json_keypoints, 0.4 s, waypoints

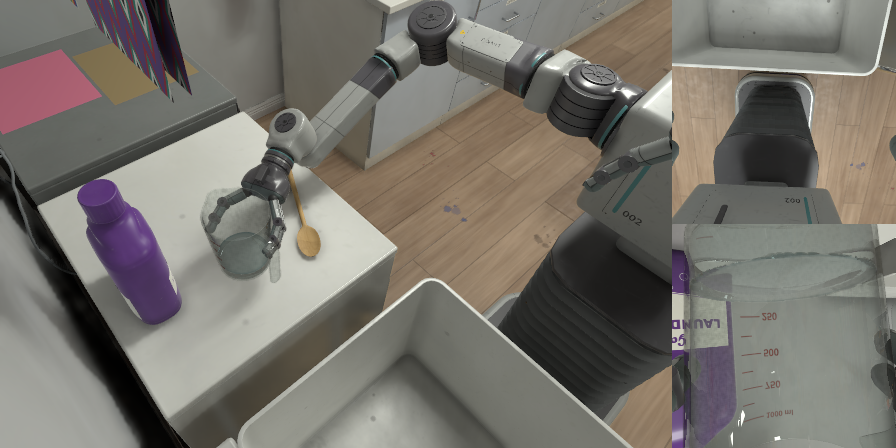R 667 -530 115, 85 40 -35, -42 91 1, 105, tips 0 -61 146, 12 61 147, -12 62 147. L 413 -40 436, 0 0 -100, 0 -100 0, 126, tips 0 75 145, 12 -74 147, -12 -74 147. Camera 887 -43 805, -43 -45 -78, -76 65 4
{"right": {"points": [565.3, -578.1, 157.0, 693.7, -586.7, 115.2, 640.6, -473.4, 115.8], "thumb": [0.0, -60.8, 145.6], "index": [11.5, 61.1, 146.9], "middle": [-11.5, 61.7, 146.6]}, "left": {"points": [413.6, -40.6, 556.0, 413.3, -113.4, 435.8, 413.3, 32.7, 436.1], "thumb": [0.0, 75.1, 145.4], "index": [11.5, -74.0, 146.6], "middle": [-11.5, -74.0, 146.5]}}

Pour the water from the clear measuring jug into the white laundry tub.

{"right": {"points": [555.0, -530.5, 164.8, 675.3, -519.9, 111.3, 622.7, -424.1, 125.5], "thumb": [0.0, -37.9, 148.0], "index": [11.5, 37.4, 148.1], "middle": [-11.5, 37.2, 147.8]}, "left": {"points": [413.4, -40.4, 556.3, 413.3, -113.4, 436.2, 413.3, 32.7, 436.3]}}
